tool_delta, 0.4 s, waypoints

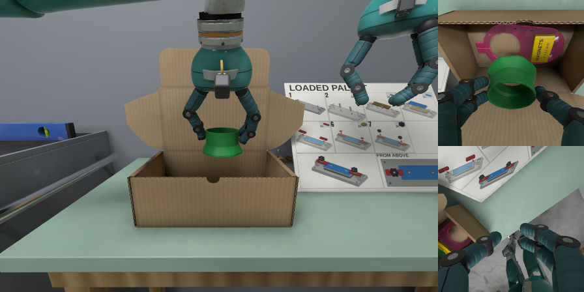R 260 -11 285, 0 100 -1, 82 0 -57, 26, tips 0 -22 145, 12 21 146, -12 21 146. L 7 56 321, 3 90 43, -100 1 5, 61, tips 0 40 145, 12 -39 146, -12 -37 147. Base. Head 0 14. Camera 1071, 0 25 97, 100 0 0

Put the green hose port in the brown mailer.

R500500500500500500501t500500500i500500500m500500500 L529504564504500510485t500469491i500527494m500526494 B500500500 E501500
